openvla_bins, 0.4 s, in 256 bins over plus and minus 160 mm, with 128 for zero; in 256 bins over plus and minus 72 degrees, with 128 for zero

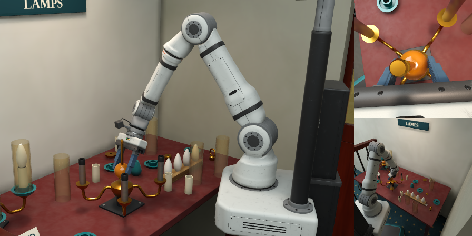R -198 182 1574, -34 93 -11, -76 -20 62, 55. Camera 809, 4 -95 -30

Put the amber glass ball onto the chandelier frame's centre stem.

128 141 132 128 128 128 115
